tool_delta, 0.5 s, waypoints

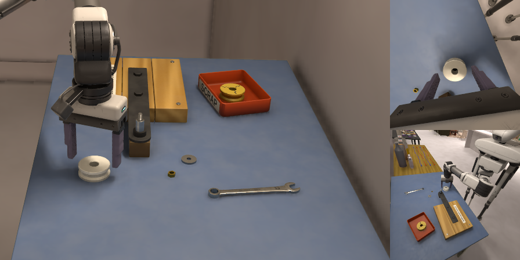R -142 639 1005, 1 100 0, -96 0 27, 76. Base. Camera 679, 3 50 87, 100 -7 0

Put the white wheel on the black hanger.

R499499527 B500500500
